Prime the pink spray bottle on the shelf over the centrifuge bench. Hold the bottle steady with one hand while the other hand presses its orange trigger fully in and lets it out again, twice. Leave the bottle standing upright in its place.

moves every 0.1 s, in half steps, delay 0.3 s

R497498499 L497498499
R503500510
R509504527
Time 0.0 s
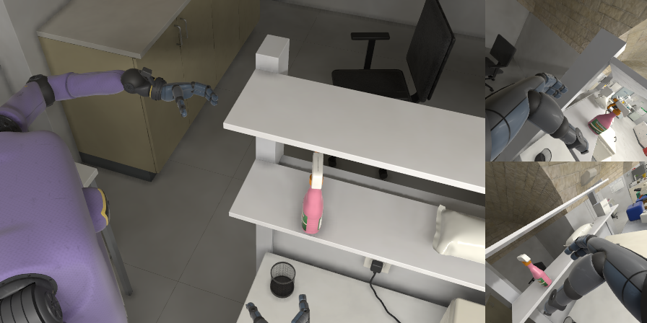C547 R512736378495526596600496506083t517489604i526592607m507592607e435776327 L464735528560523423422493437083t517511604i526408607m507408607e347740553

R517508548503502501500
R523510565
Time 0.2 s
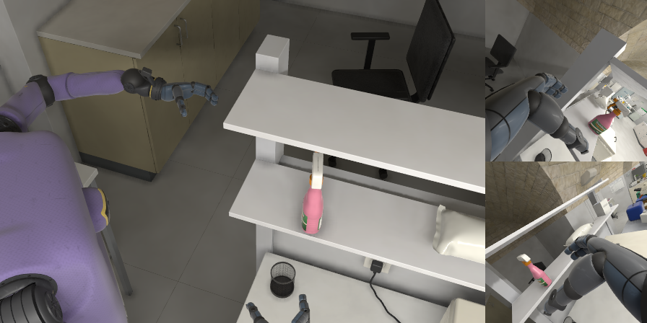C547 R512736379495526596600496506083t517489604i526592607m507592607e435776327 L464735528560523423423493437083t517511604i526408607m507408607e347740553

R529512573503502501500
R532514578505502502500e526506557
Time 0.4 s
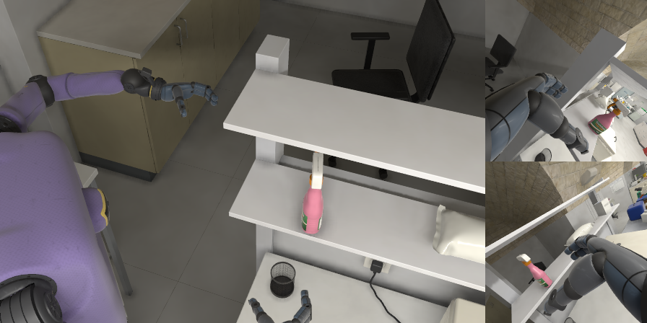C547 R514737384496526597600496506083t517489604i526592607m507592607e437777330 L464735528560523423423493437083t517511604i526408607m507408607e347740553

R532516583e525506564 L496496497
R531516585503502501500e525504564
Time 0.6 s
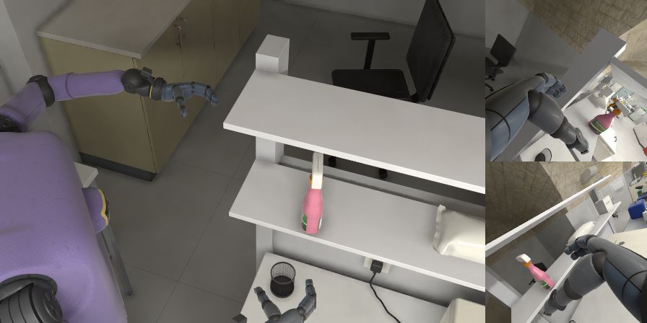C547 R518739392496525597600497505083t517489604i526592607m507592607e439777334 L464736528560523423423493437083t517511604i526408607m507408607e347740553

R532516583503504501500
R533516582504504503500
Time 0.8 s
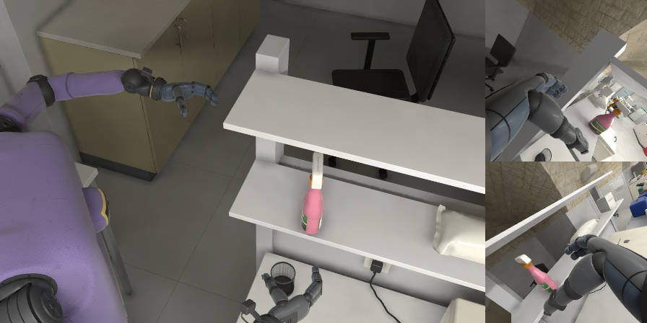C547 R522741401496523597600497505083t517489604i526592607m507592607e442778341 L464735528560523423422493437083t517511604i526408607m507408607e347740553

R533514582505504502500
R532516583
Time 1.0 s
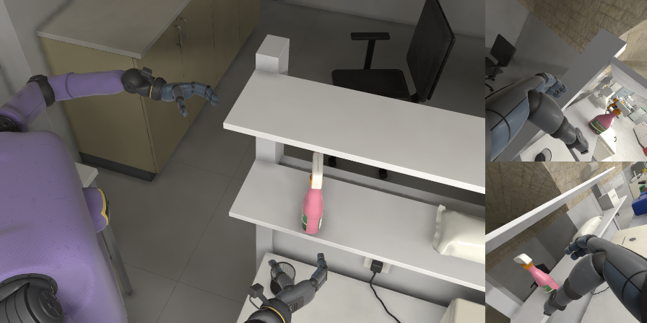C547 R526743411497522598600498503083t517489604i526592607m507592607e445778348 L464736528560523423422493437083t517511604i526408607m507408607e347740553

R528514575503502501500e518488565
R525512565503502501500e516486559
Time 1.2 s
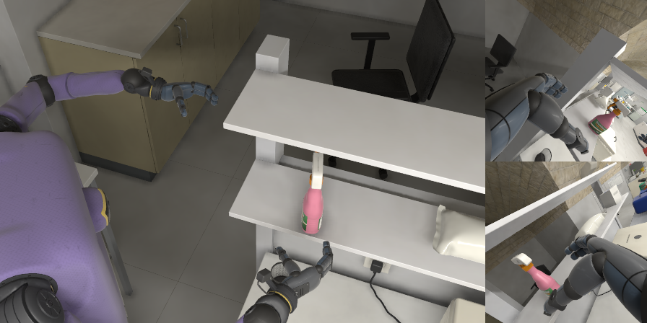C547 R530745420498520598600499502083t517489604i526592607m507592607e447777354 L464735528560523423422493437083t517511604i526408607m507408607e347740553

R520510555503502501500e514486547
R517506543e514484529
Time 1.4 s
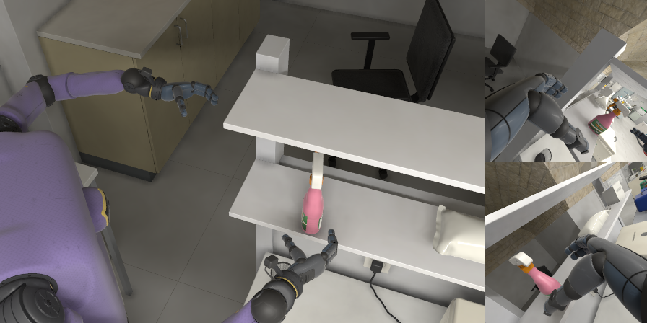C547 R533747429499519598600499502083t517489604i526592607m507592607e449776361 L464735528560523423423493437083t517511604i526408607m507408607e347740553

R513504531e514484515
R508504521503502501500e512488507
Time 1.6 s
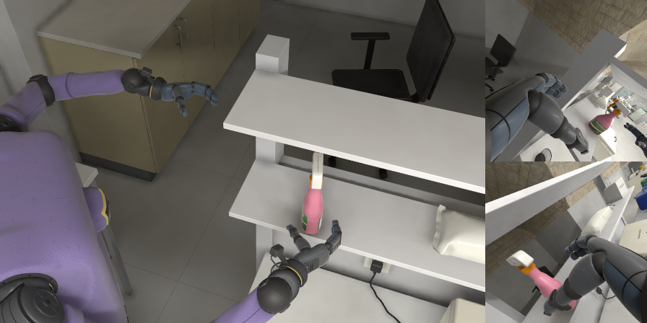C547 R536748435499518598600500501083t517489604i526592607m507592607e451774366 L464735528560523423422493437083t517511604i526408607m507408607e347740553

R503502512e508492503
hold
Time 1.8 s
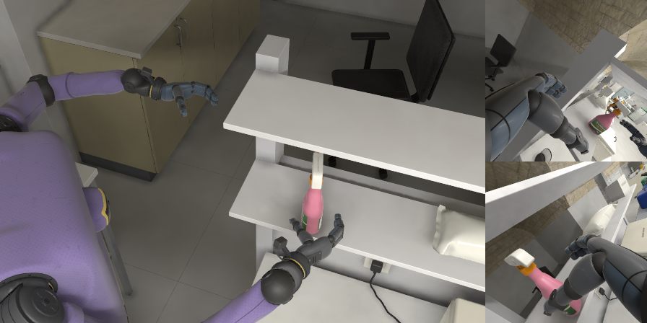C547 R538749440499518598600500501083t517489604i526592607m507592607e452773368 L464735528560523423422493437083t517511604i526408607m507408607e346740553

hold
hold
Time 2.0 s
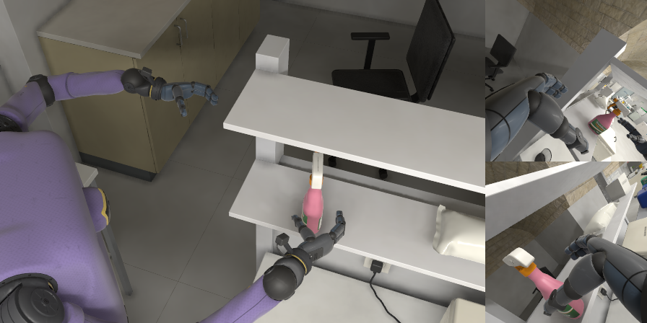C547 R538750441500517599600500500083t517489604i526592607m507592607e453772368 L464735528560523423422493437083t517511604i526408607m507408607e346740553

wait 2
R497496495
R496494493
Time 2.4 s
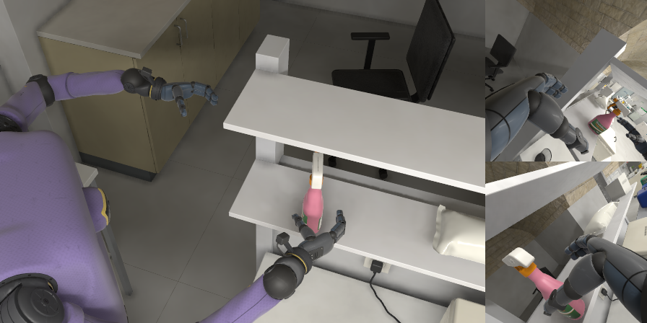C547 R539750441500517599600500500083t517489604i526592607m507592607e453772368 L464735528560523423422493437083t517511604i526408607m507408607e346740553

hold
hold
hold
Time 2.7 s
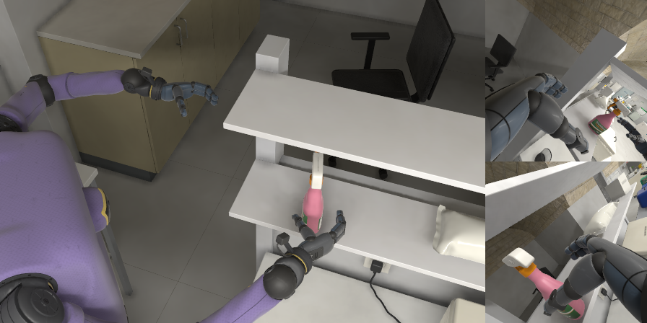C547 R538749441500517599600500500083t517489604i526592607m507592607e453772368 L464735528560523423422493437083t517511604i526408607m507408607e347740553

R498508510
R499520525
R500532536e505494511
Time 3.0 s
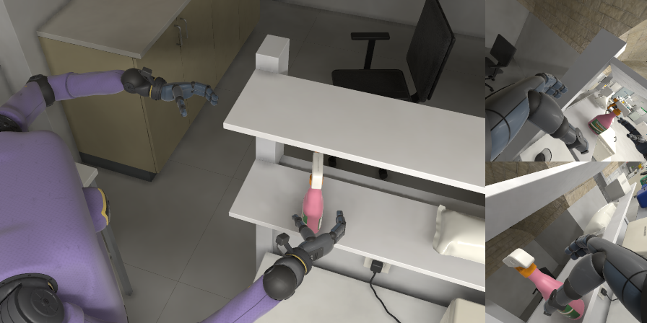C547 R538749441500517599600500500083t517489604i526592607m507592607e453772368 L464735528560523423422493437083t517511604i526408607m507408607e347740553

R499538543e509492509
R500540545e510488511
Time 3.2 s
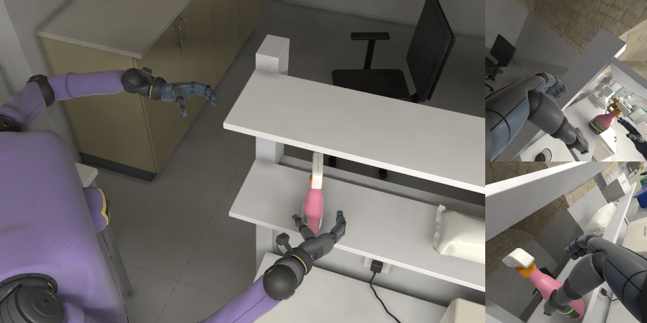C547 R539751443500517598600500500083t517489604i526592607m507592607e453772369 L464735528560523423422493437083t517511604i526408607m507408607e347740553

R498538546e511486517
R499536543e510486520
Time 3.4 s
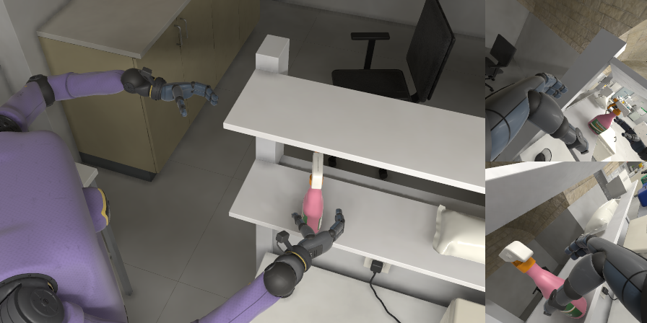C547 R539755447500517598600500500083t517489604i526592607m507592607e453772370 L464735528560523423422493437083t517511604i526408607m507408607e347740553

R496530542t500505501i500494500m500494500e511484519
R496522533i500498500m500499500e513482514
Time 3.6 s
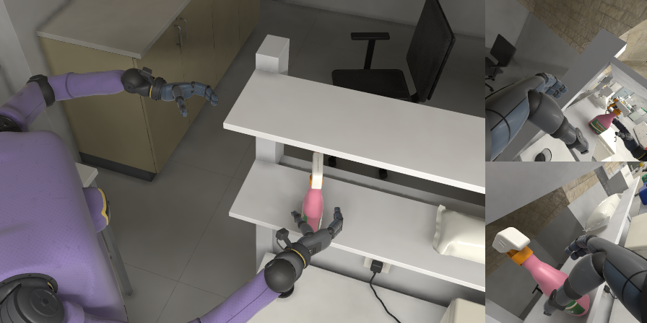C547 R539760453500517598600500500083t517489604i526592607m507592607e454770371 L464735528560523423422493437083t517511604i526408607m507408607e347740553

R498516523t500513503i500490501m500494501e513482509
R498508510t500507501i500495500m500495500
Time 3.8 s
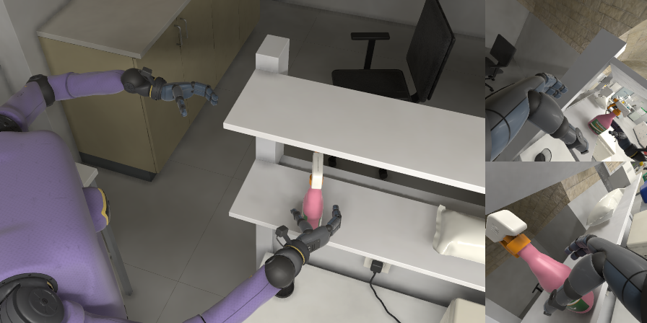C547 R539764458500517599600500500083t517489604i526592607m507592607e455769373 L464736528560523423422493437083t517511604i526408607m507408607e347740553

R496500502
Rt500501499i500497499m500497499
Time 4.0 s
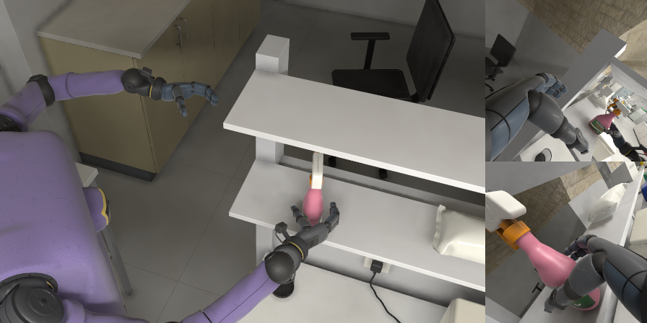C547 R539766461500517599600500500079t517494605i526589607m507589607e456767374 L464735528560523423422493437083t517511604i526408607m507408607e346740553

Rm500499500
Rt500510500i500492500m500496500
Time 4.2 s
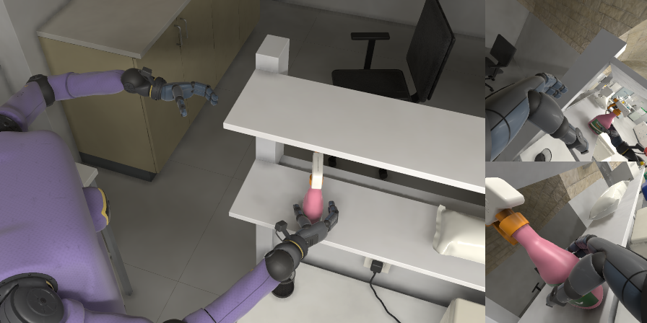C547 R539768462500517598600500500069t517500607i526584607m507584607e457767374 L464735528560523423422493437083t517511604i526408607m507408607e346740553

Rt500508500i500490500m500490500
Rt500511500i500488500m500488500
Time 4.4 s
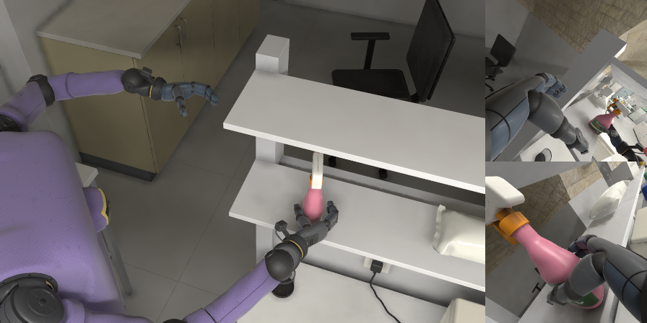C547 R539767463500517598600500500067t517500606i526583606m507583606e457767374 L464735528560523423422493437083t517511604i526408607m507408607e346740553

Rt500509500i500488500m500488500
Rt500503500i500498500m500499500
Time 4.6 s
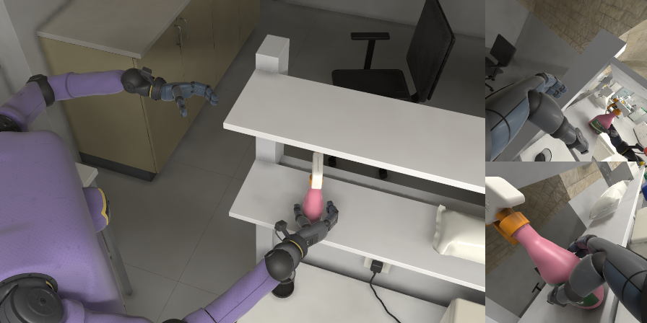C547 R539767463500517598600500500060t517504606i526580607m507580607e457767374 L464735528560523423422493437083t517511604i526408607m507408607e346740553

Rt501513499i500493499m500498500
Rt501524496i500486497m500495499
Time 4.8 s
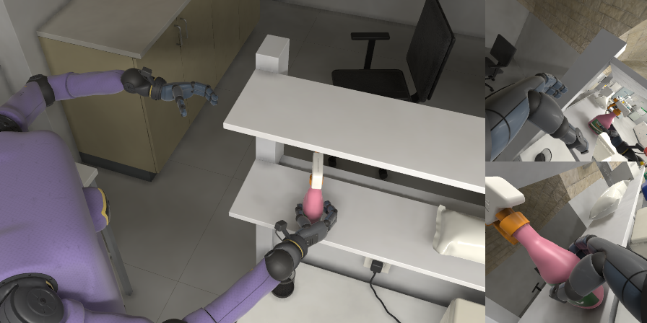C547 R539767463500517598600500500048t517508606i526573607m507573607e457767374 L464735528560523423422493437083t517511604i526408607m507408607e346740553

Rt501525495i500484496m500493498
Rt502528494i500479495m500488498
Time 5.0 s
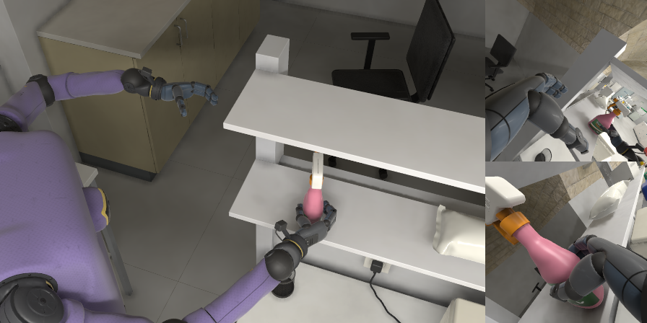C547 R539767463500517598600500500048t517508606i526572607m507572607e457767374 L464735528560523423422493437083t517511604i526408607m507408607e346740553

Rm500487498
hold
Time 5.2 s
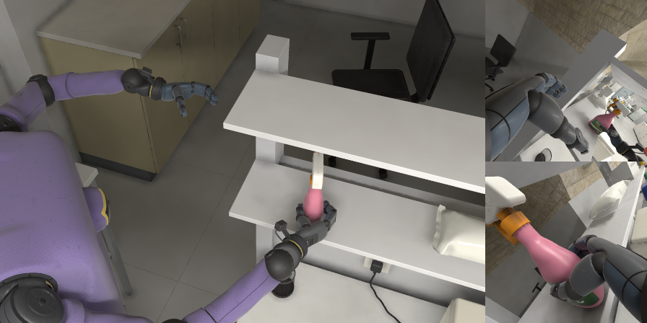C547 R539767463500517598600500500045t517511606i526572607m507572607e457767374 L464735528560523423422493437083t517511604i526408607m507408607e346740553

Ri500479495
hold
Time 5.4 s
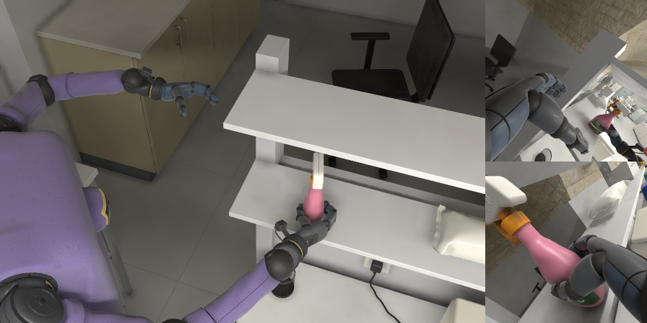C547 R539767463500517598600500500045t517511606i526571607m507571607e457767374 L464735528560523423422493437083t517511604i526408607m507408607e346740553

hold
hold
R496496497
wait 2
R496488495 L506488495503498505500
R495478494 L515476490504494513500
R494468492 L523468484507488519500
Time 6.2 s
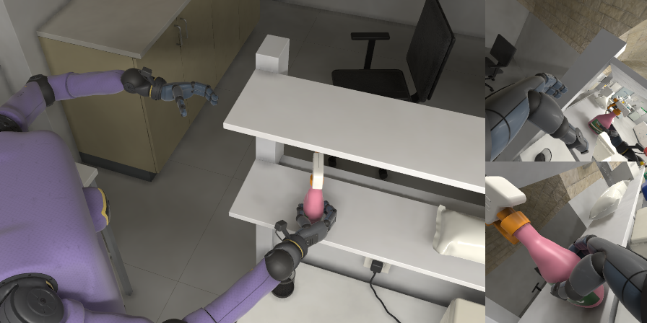C547 R539767463500517598600500500045t517511606i526571607m507571607e457767374 L464735528560523423422493437083t517511604i526408607m507408607e346740553

R489462487 L525466479510482520500
R476462483 L525466470511476519500
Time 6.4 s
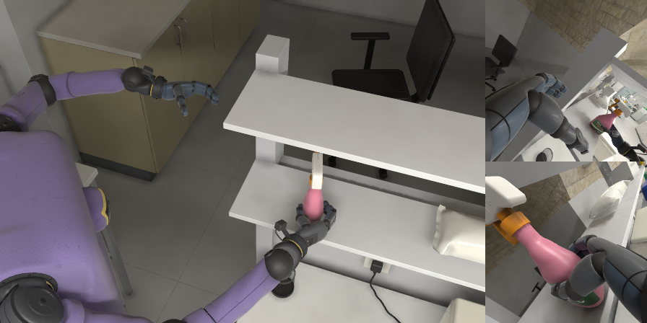C547 R539766462500518598600500500045t516511606i526571607m507571607e456767374 L466734528560527425424490436083t517511604i526408607m507408607e349740553

R465468484 L523468460512472516500
R457480490 L523470446512470510500
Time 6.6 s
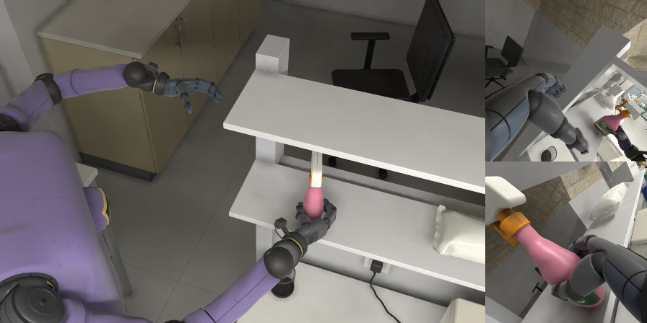C547 R538763462500518598600500500045t516511606i526571607m507571607e456768373 L469731526562534430429487431083t517511604i526408607m507408607e355738553

R454488498 L525476437512468505500
R453494505e482518495 L531484427511466504500
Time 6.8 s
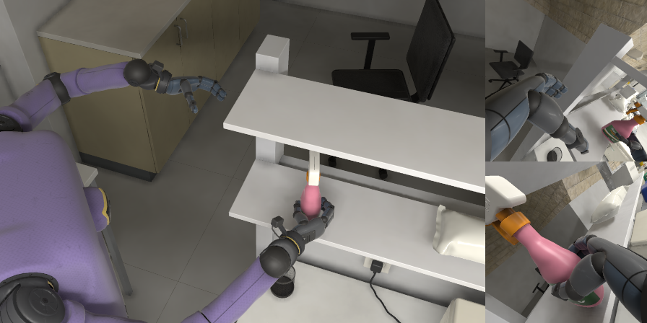C547 R535760460500518598600500500045t516511606i526571607m507571607e454770371 L472728522566542438437486423083t517511604i526408607m507408607e362738552

R456496510502498499500t504528493e488512493 L538492419513466503500
R458498514e486514503 L542500413513468500500
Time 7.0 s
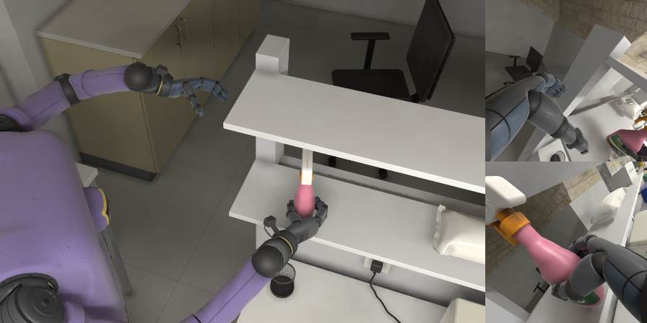C547 R530759460500518598600500500045t516511606i526571607m507571607e451773371 L475726516572546448447489416083t517511604i526408607m507408607e372738549

R457498517 L543506410514468497500e606494426
R456498519 L542512408514468497500e602492412
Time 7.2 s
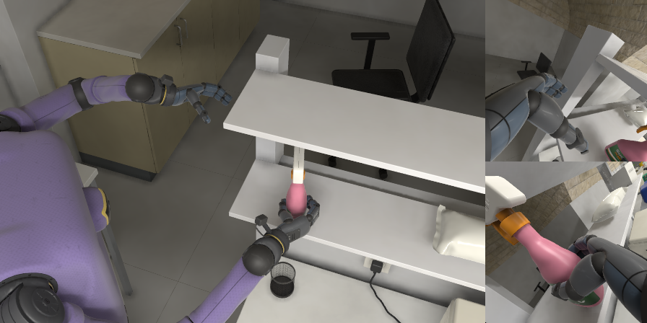C547 R526759461500517598600500500045t516511606i526571607m507571607e449775370 L480725508577549460458492410083t517511604i526408607m507408607e384738543

R457498521 L538514410516468497500e593492403
R463498520 L533516413515472495500e579494401
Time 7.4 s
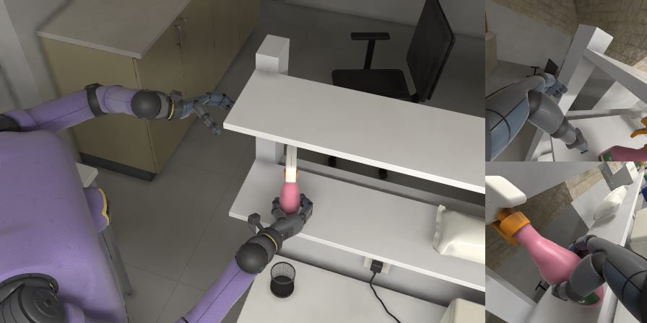C547 R521760463499517599600500501044t516511606i526571607m507571607e447777371 L485726498582551472469498405083t517511604i526408607m507408607e395738535

R469498519 L527514418513474496500e563492407
R476498514t505528494 L520510432512480497500
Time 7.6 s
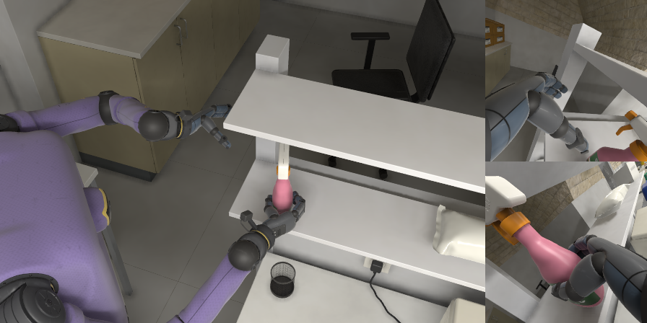C547 R517760466500517599600500501044t516511606i526571607m507571607e443779373 L490728489585551486481504402083t517511604i526408607m507408607e405737525

R481496511500498500500 L513506449509484496500
R487494506 L503504474
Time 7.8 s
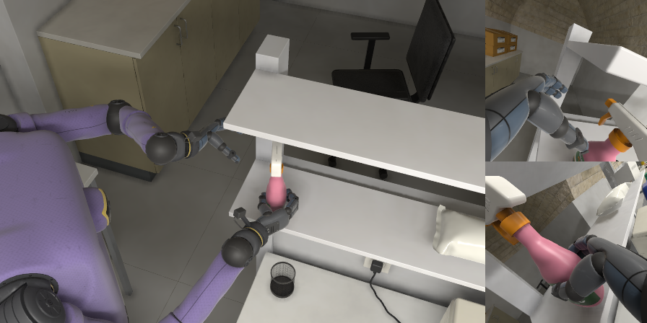C547 R514760468499517599600500501044t516511606i526571607m507571607e441781375 L493730480587550497491510401083t517511604i526408607m507408607e412736514

hold
L496498502
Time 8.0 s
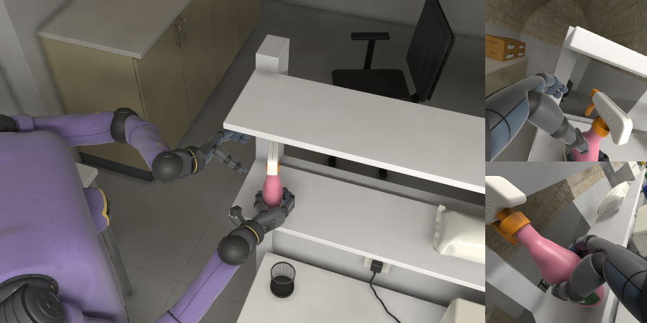C547 R512761469499517599600500501045t516511606i526571607m507571607e440781376 L496731475587549504497514401083t517511604i526408607m507408607e416735507

hold
L496496500500500500500
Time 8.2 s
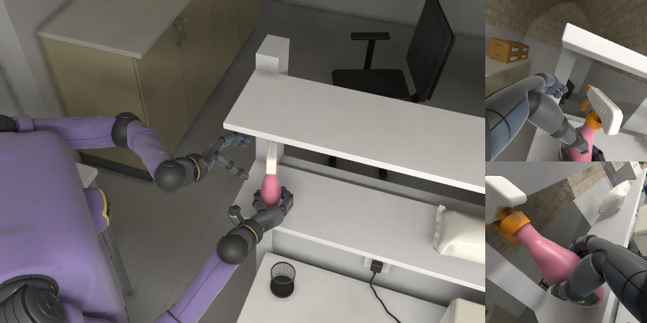C547 R512760469499517599600500501045t517511606i526571607m507571607e440781376 L496731473587548506499514401083t517511604i526408607m507408607e417735505

hold
R497496499
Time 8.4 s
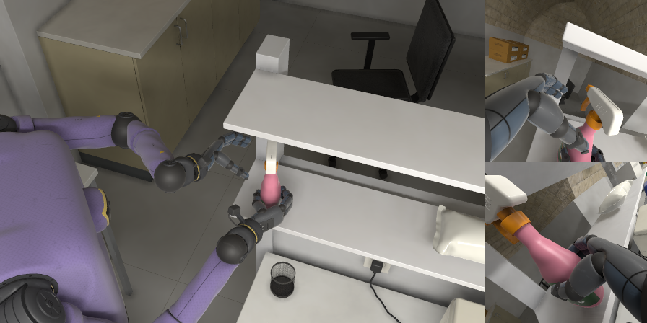C547 R512761470499517599600500501045t517511606i526571607m507571607e440781376 L496731474587548505498514401083t517511604i526408607m507408607e417735505

R496496502
hold
hold
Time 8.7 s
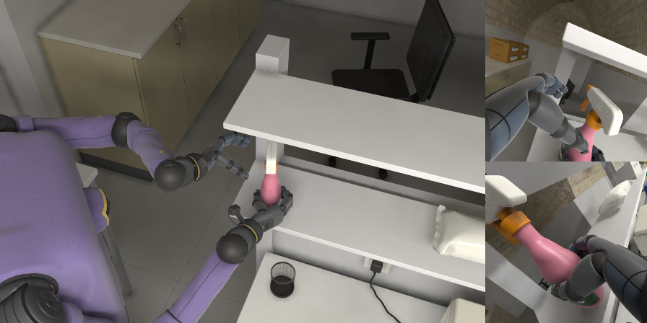C547 R512761470499517599600500501045t517511606i526571607m507571607e440781376 L496731474587548505498514401083t517511604i526408607m507408607e417735505

hold
L512504501
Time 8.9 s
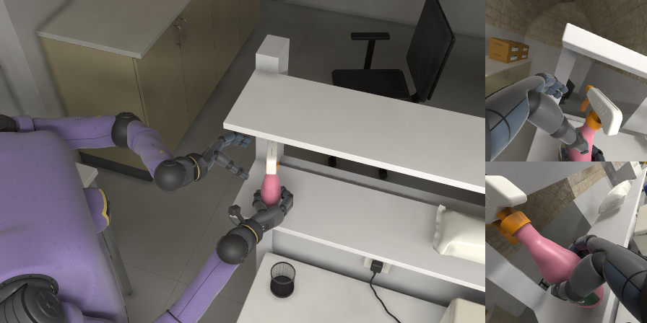C547 R512761470499517599600500501045t517511606i526571607m507571607e440781376 L496731474587548505498514401083t517511604i526408607m507408607e417735505

L530512501
L545516500502500499500
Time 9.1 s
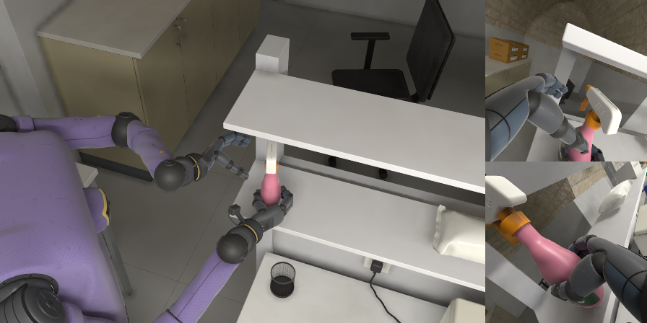C547 R512761470499517599600500501045t517511606i526571607m507571607e440781376 L496731474587548505498514401083t517511604i526408607m507408607e417735505

L553516499e514482473
L547512497503500501500e515468477
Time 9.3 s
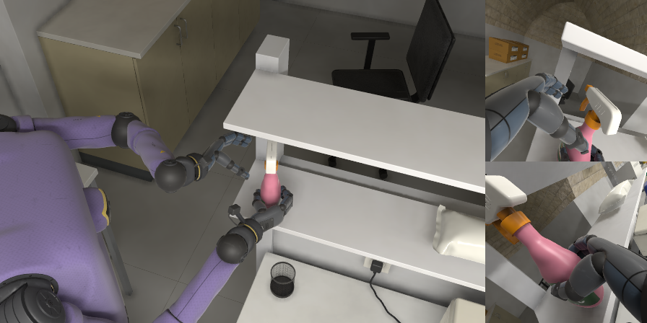C547 R512761470499517599600500501045t517511606i526571607m507571607e440781376 L498732474587548505498514401083t517511604i526408607m507408607e417736504

L535506498t500495501i500506500m500506500e512468483
L515504499t500489501i500512500m500512500e506482490
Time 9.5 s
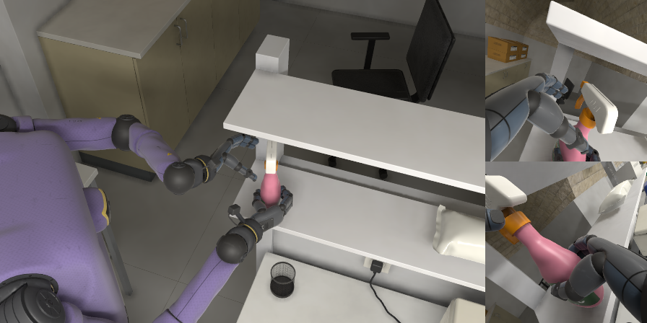C547 R512761470499517599600500501045t517511606i526571607m507571607e440781376 L504734474587548506499514401083t517511604i526408607m507408607e418734501

L501498497t500489501i500512500m500512500e503486496
L496496495499500498500t500487500i500512500m500512500e502486499
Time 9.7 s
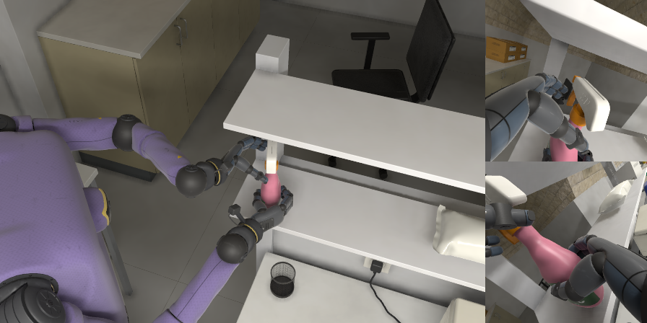C547 R512761470499517599600500501045t517511606i526571607m507571607e440781376 L509736474587548507499515401083t517511604i526408607m507408607e420731499

L495498494t500497500i500502500m500501500e503490496
L496498493t500489501i500507500m500503500e502494495
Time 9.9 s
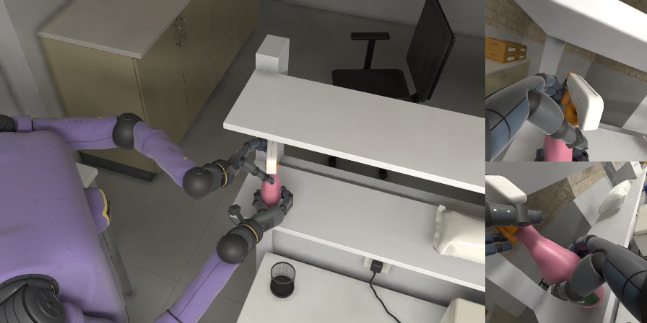C547 R512761470499517599600500501045t517511606i526571607m507571607e440781376 L511736474587548507499515401068t517502606i526418607m507418607e420729499

L496498493t501479500i500514499m500506500
L496498495t501472498i500520498m500510500
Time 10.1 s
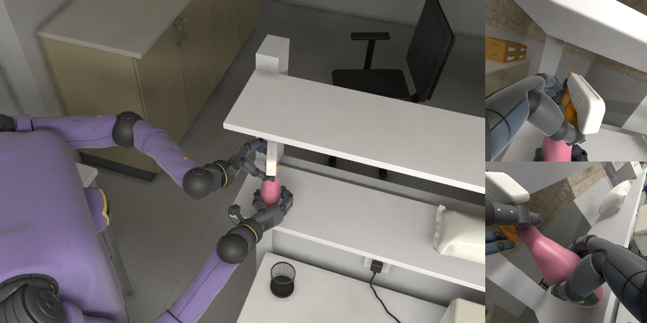C547 R512761470499517599600500501045t517511606i526571607m507571607e440781376 L511736473588548507499515401060t517497606i526422607m507422607e420728499

Lt502475497
Lt501474495i500522496m500511499
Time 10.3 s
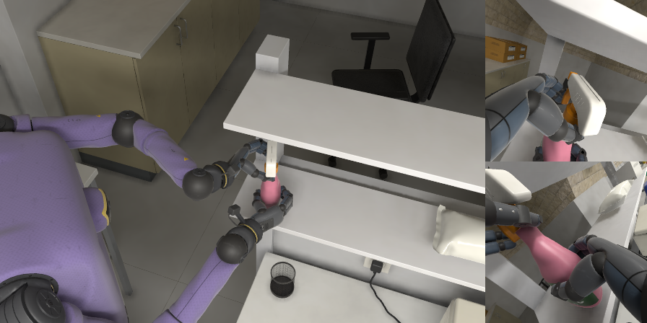C547 R512761470499517599600500501045t517511606i526571607m507571607e440781376 L511736473588548507499515401059t517495606i526421607m507421607e421728498

Lt501475494i500522495m500511498
Lt501475493i500523494m500513498
